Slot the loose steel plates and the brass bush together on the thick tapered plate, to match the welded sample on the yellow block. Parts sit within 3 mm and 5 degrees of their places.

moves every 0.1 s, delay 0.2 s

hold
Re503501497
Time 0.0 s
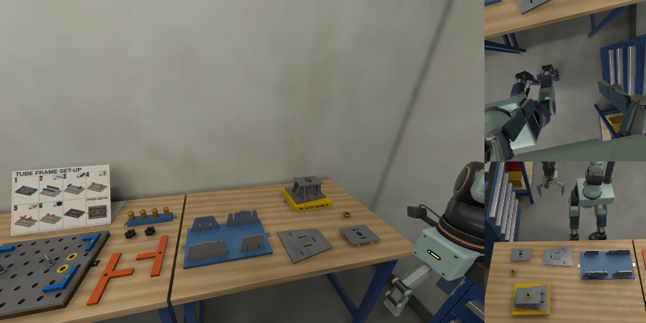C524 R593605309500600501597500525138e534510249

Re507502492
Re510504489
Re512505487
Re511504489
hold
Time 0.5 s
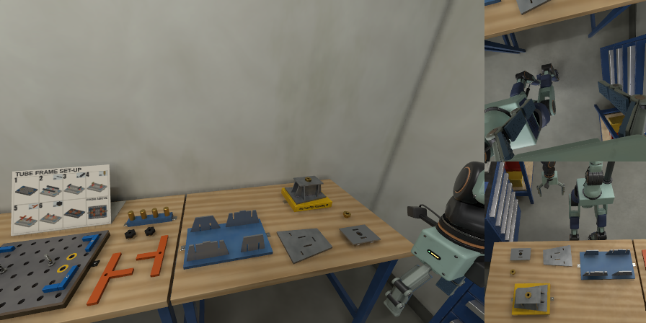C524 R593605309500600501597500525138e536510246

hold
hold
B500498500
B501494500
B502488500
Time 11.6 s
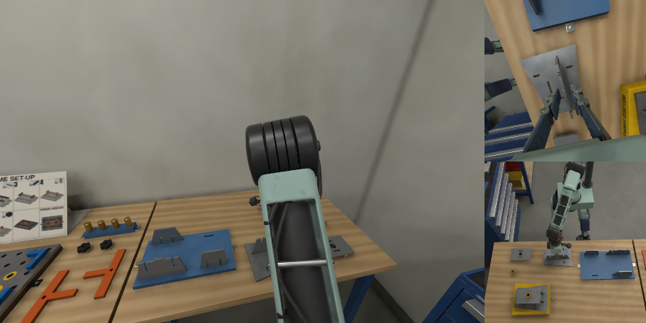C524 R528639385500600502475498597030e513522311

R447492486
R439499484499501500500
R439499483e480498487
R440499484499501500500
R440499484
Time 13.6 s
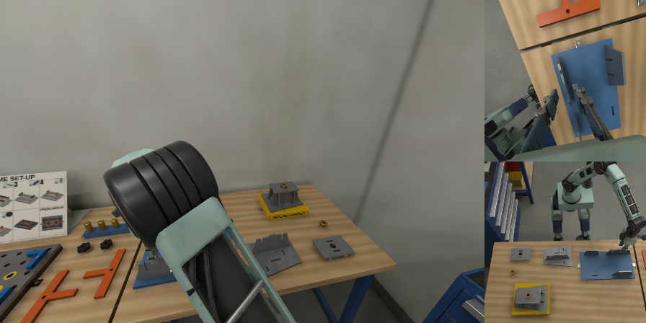C524 R426630357500600501480499598036e478527295

R502524501
R501527501
R501522501500500500464
R501514500
R500505500
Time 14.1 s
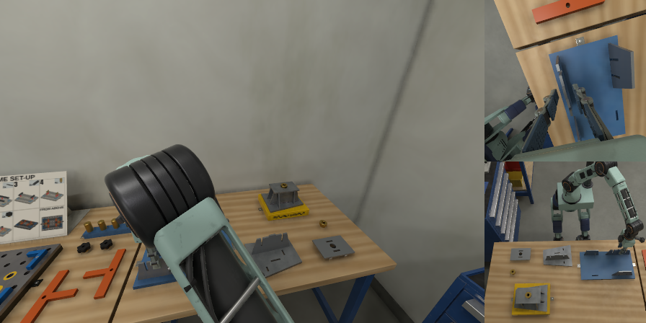C524 R426638358500600500480500598036e476529296

hold
hold
hold
hold
hold
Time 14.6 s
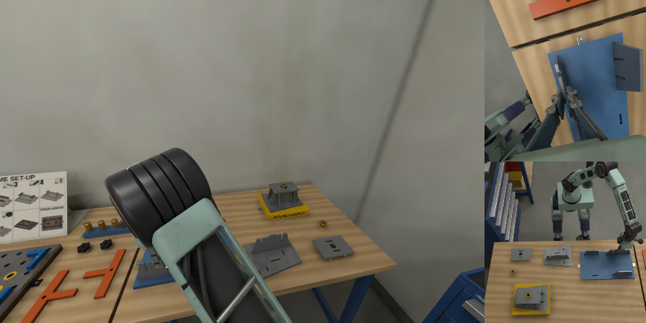C524 R426642358500600500480500598006e475531297

R500493500
R501484500
R504467501
R510454502
R523450504e522482489
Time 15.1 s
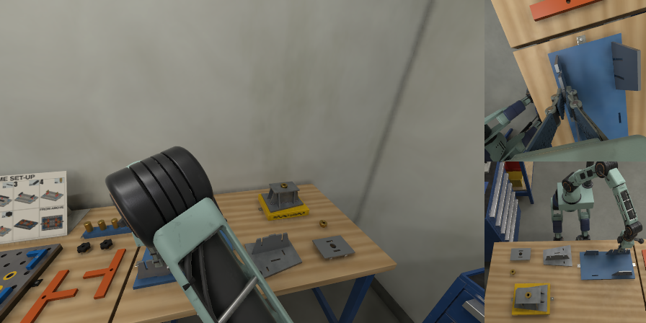C524 R426639357500600500480500598005e476529297

R537455506499500500500e526480489
R549470507e530481492
R559484509499499500500e531484494
R562494509
R562497510
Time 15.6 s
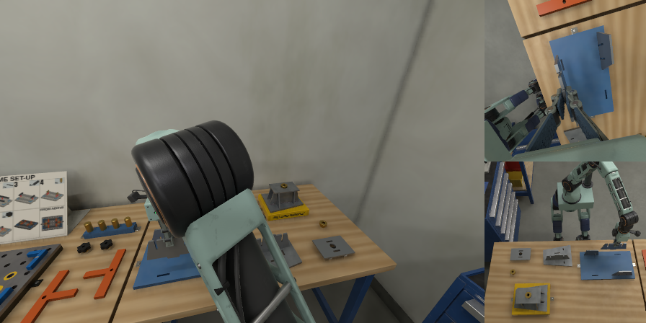C524 R442617360500600500480500598005e489520292

R562498509500499499500
R563498509
R563499510499499499500
R561500509499499499500
R561502509
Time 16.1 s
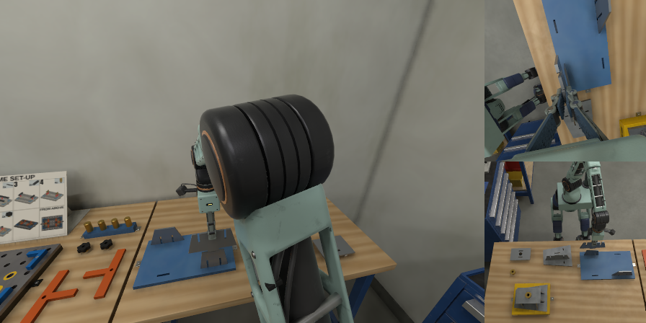C524 R476616365500600499478501597005e504514289

R562505509500499499500
R559515509e505503513
R556526508499499499500
R551533507
R546535507
